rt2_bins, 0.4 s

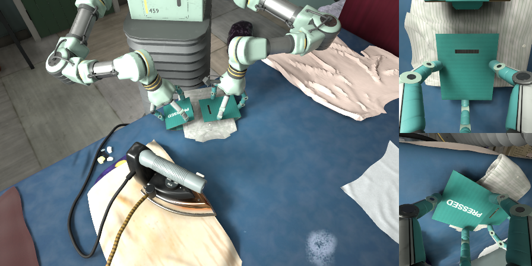R 412 66 42, -10 39 -92, -24 89 40, 98, tips 0 -58 147, 49 28 147, -49 28 147. L 368 231 32, 7 -19 -98, -71 -70 9, 98, tips 0 57 146, 48 -29 147, -49 -29 147. Base. Camera 1056 207 780, -60 -6 -80, -8 100 -1

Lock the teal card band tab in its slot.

0 127 132 129 120 125 129 106 128 128 128 128 128 128 128 128 128 128 128 128 128 128 128 105 128 128 128 128 128 128 128 128 128 128 128 128
